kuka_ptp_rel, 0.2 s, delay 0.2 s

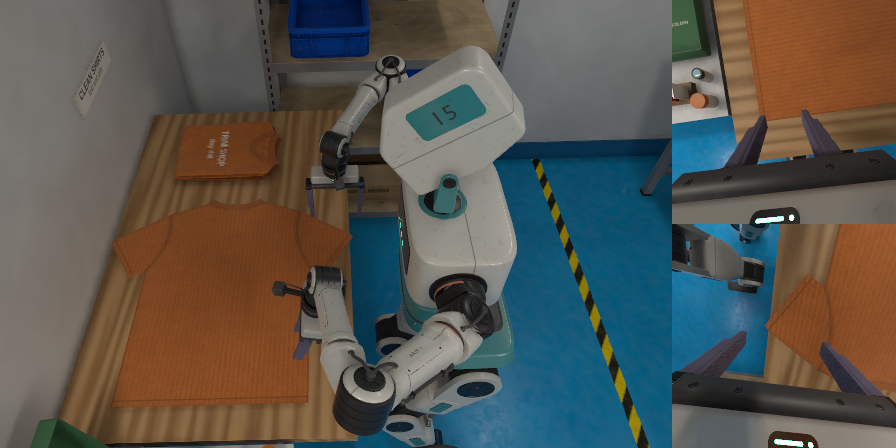R joints 119 75 -122 138 -88 82 -30, 300 -287 888, 0 0 -100, 100 1 0, 128. L joints 123 43 -119 132 -91 69 -93, 389 161 932, 27 0 -96, 1 -100 0, 60. Torso joints 326. Base. Camera 283 761 2071, 1 -64 -76, -100 1 -2

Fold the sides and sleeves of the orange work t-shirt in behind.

R: PTP_REL {A1 -0.03, A2 -0.08, A3 0.00, A4 0.00, A5 -0.01, A6 -0.03, A7 0.07}
L: PTP_REL {A1 -4.99, A2 3.81, A3 -2.56, A4 3.16, A5 -11.14, A6 0.31, A7 3.13}
L: GRIP(45.8)
